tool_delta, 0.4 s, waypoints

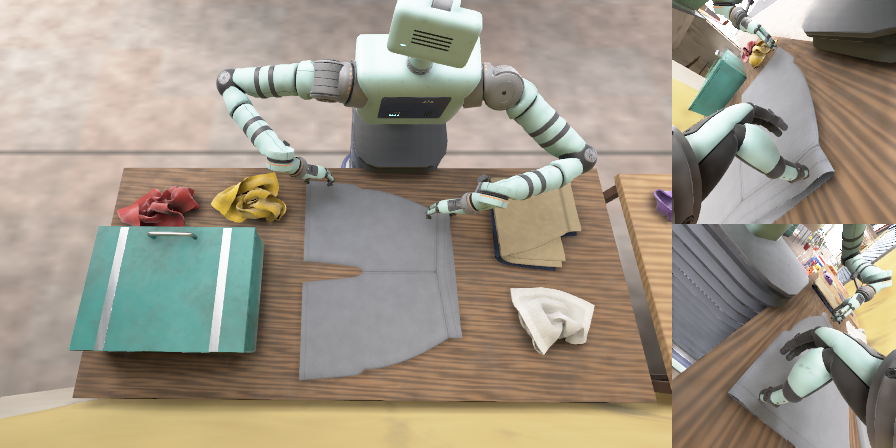R -70 1083 528, 0 100 0, 100 0 -1, 56, tips 12 5 105, 18 74 105, 3 74 105. L 322 1081 410, 0 100 0, 100 0 0, 56, tips 12 -5 105, 18 -74 105, 4 -74 105. Base. Camera 1135, -1 94 33, 100 1 0

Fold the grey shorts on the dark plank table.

R504504531500500500501t500500500m500500500 L498492533500500501501t500500500m500500500
